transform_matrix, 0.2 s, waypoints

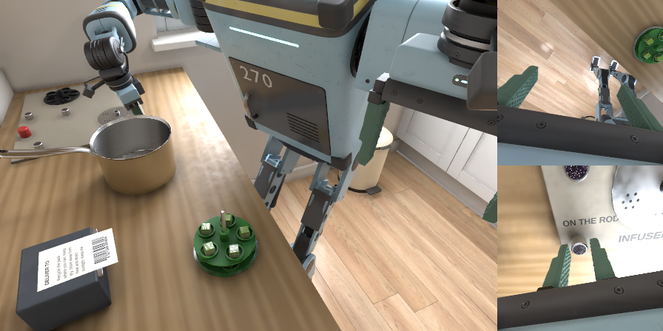R 256 -370 33, -20 5 -98, -27 -96 0, 28. L 343 369 303, 0 0 -100, 0 -100 0, 110. Base. Camera 626 392 506, -57 -52 -64, -67 74 -1
right matrix: 0.941 -0.268 -0.205 0.256 -0.263 -0.963 0.054 -0.370 -0.212 0.003 -0.977 0.033; gripper: 0.028
left matrix: 1.000 0.001 0.002 0.343 0.001 -1.000 -0.001 0.369 0.002 0.001 -1.000 0.303; gripper: 0.110
base: 0.000 0.000 0.000

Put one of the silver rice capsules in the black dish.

right matrix: 0.942 -0.269 -0.201 0.256 -0.263 -0.963 0.055 -0.370 -0.208 0.001 -0.978 0.031; gripper: 0.022
left matrix: 1.000 0.001 0.000 0.343 0.001 -1.000 0.000 0.369 0.000 0.000 -1.000 0.303
